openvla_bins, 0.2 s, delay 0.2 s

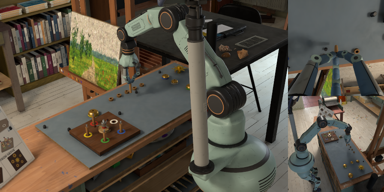R -70 -80 1905, 4 86 50, -100 5 -1, 2, tips 0 -8 146, 9 5 146, -7 4 147. Base. Camera 1877, -3 -87 -49

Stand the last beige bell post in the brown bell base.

117 144 95 127 122 124 0 128 128 128 128 128 128 128 128 128 128 128 128
